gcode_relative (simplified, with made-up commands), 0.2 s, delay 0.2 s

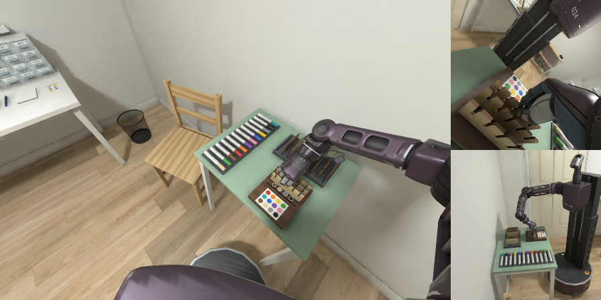R 427 -107 68, 2 16 -99, -88 47 6, 0, tips 13 34 104, 20 46 105, 6 45 106, -9 36 47, -19 35 43. Base. Camera 123 19 574, 59 18 -79, 28 -96 0

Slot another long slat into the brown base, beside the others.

G91 G1 X0.0 Y0.0 Z0.0 A0.0 B0.0 C0.0 S4.2
M100 (thumb) 0.1 -8.0 1.6
M100 (index) 0.6 5.8 1.0
M100 (middle) 0.3 5.7 1.1
